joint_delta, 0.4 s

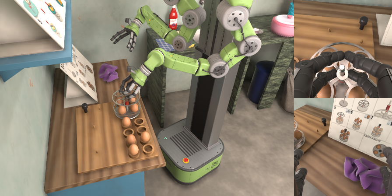R joints 70 -50 58 111 102 -125 72, 359 -347 231, 81 21 -55, 25 -97 0, 126, tips 18 -74 147, 18 74 147, -18 74 147, -18 -74 147. L joints -32 -37 68 76 4 -74 131, 532 -7 144, 71 -15 -68, -21 -98 -1, 0, tips 18 8 143, 18 -5 142, -18 -16 145, -18 15 145. Torso joints 756. Base. Camera 930 852 884, -41 -65 -63, -84 54 -1

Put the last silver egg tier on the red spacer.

L500500500500501500500537t500518504i500479505m500488501r500514502
